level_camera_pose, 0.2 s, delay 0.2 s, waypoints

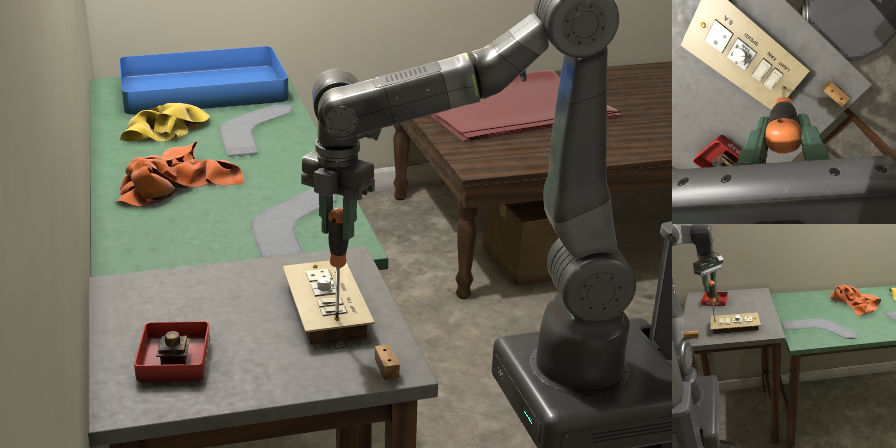R -4 748 1451, -1 100 0, 83 1 -56, 31. Base. Camera 960, 0 45 89, 100 1 0
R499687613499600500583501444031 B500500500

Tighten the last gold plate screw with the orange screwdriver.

R499687613499600500535500406022
